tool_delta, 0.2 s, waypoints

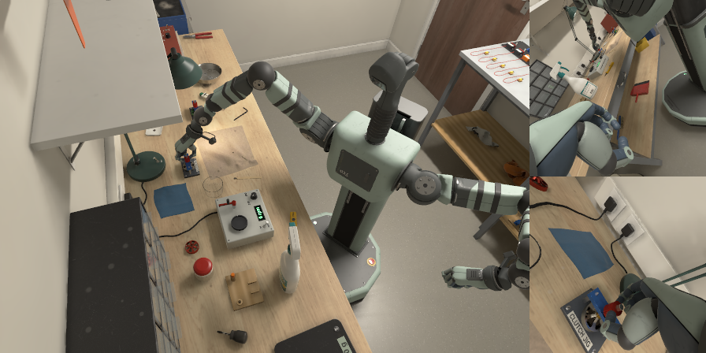R -292 1056 917, 0 100 0, -88 0 -47, 6, tips 18 27 90, 15 53 93, 6 38 59, -9 35 53. L 583 1000 390, 0 100 1, 94 0 -35, 6, tips 14 -26 90, 15 -53 92, 5 -36 63, -9 -34 56. Base. Camera 1115, 2 79 62, 100 -2 0

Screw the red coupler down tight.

R500500500500500500504t501497500i499503500m500500499r500500500 L500500500500500500499t500500500i500500500m500500499r500500500 B500500500
